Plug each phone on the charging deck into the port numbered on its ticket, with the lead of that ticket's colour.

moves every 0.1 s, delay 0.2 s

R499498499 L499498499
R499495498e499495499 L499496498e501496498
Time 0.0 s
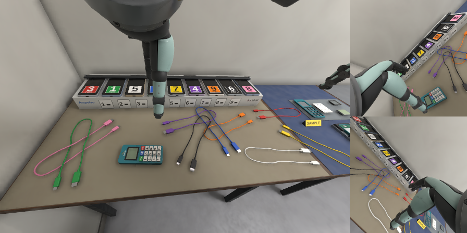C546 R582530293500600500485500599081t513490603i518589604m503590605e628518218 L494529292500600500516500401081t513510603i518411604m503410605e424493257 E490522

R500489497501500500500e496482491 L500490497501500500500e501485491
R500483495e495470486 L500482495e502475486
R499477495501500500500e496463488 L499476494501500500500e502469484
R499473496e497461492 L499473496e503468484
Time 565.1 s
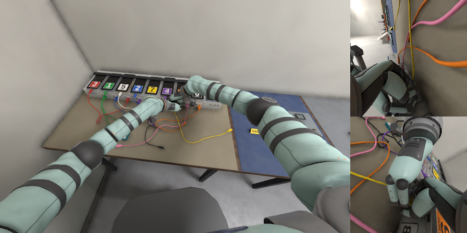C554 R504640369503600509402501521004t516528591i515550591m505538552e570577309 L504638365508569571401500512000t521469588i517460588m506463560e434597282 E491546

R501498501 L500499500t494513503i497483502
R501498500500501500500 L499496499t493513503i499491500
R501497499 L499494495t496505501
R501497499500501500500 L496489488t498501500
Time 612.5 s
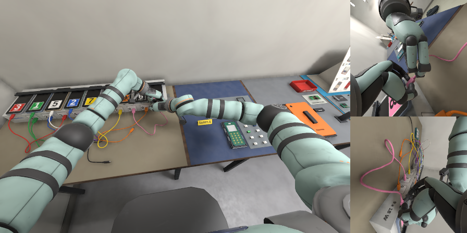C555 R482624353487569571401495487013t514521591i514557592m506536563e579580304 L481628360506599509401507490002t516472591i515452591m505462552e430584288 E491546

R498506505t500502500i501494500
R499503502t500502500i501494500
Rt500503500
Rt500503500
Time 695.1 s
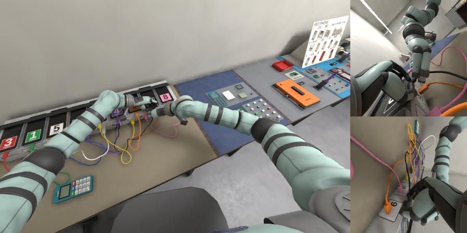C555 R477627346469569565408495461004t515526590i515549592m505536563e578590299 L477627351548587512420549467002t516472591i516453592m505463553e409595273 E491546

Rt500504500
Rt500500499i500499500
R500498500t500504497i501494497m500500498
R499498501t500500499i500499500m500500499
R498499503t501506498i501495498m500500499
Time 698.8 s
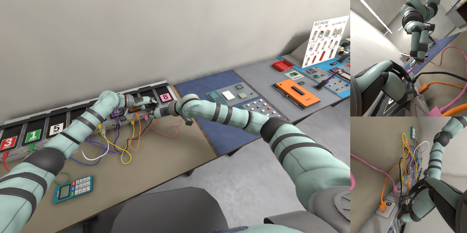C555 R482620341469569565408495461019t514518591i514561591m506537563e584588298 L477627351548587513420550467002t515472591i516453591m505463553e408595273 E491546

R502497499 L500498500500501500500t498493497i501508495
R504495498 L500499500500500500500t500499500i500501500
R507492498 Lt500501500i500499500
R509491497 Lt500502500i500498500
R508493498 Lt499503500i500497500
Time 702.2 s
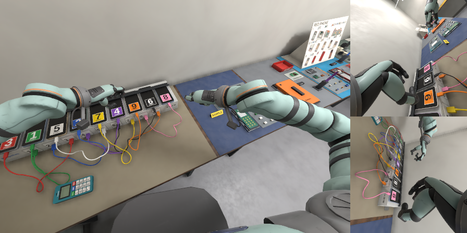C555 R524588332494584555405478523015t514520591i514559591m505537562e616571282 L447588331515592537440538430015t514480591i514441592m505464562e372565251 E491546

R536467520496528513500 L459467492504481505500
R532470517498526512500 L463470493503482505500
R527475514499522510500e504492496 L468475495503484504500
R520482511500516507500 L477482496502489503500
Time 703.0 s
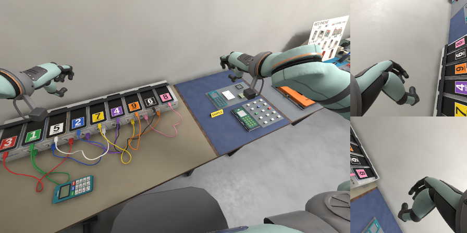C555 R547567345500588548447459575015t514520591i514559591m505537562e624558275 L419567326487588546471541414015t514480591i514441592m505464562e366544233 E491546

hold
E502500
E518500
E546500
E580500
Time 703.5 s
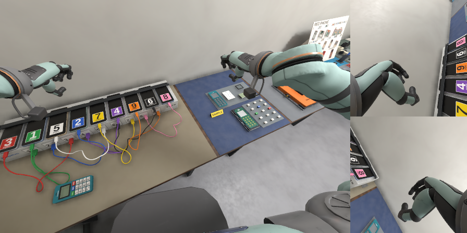C555 R548567345501588548447459575015t514520591i514559591m505537562e624558275 L419567326486588546471541414015t514480591i514441592m505464562e366543233 E492546

E608500
E621500
E616500
E594500
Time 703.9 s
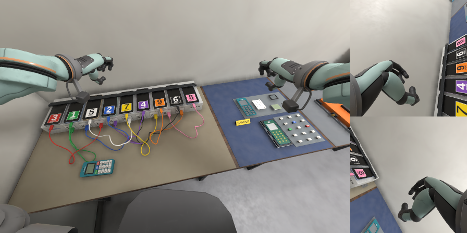C555 R577567327514588546470459586015t514520591i514559591m505537562e632558238 L449567345499588548448541425015t514480591i514441592m505464562e372543270 E508546

E559500
hold
hold
hold
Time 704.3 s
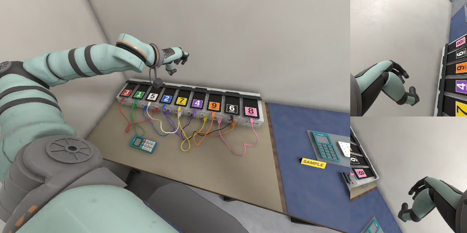C553 R611567285532588536509459591015t514520591i514559591m505537562e623558182 L502567355519588544421541454015t514480591i514441592m505464562e401543320 E533546

hold
hold
hold
hold
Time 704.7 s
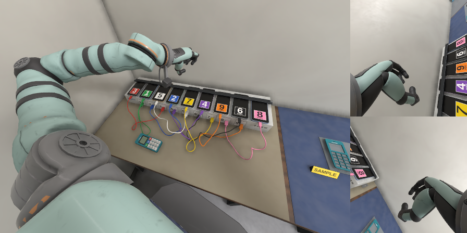C553 R613567281533588535512459591015t514520591i514559591m505537562e621558178 L507568355521588543420541457015t514480591i514441592m505464562e404544323 E535546

hold
hold
hold
hold
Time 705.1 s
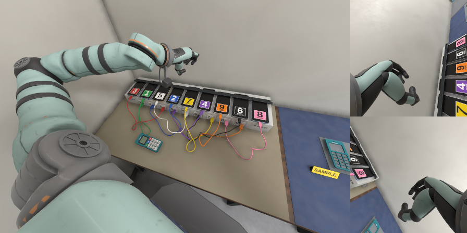C553 R613567281533588535512459591015t514520591i514559591m505537562e621558178 L507568355521588543420541457015t514480591i514441592m505464562e404544323 E535546

hold
hold
hold
hold
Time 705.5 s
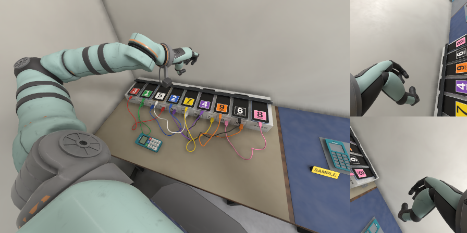C553 R613567281533588535512459591015t514520591i514559591m505537562e621558178 L507568355521588543420541457015t514480591i514441592m505464562e404544323 E535546

done
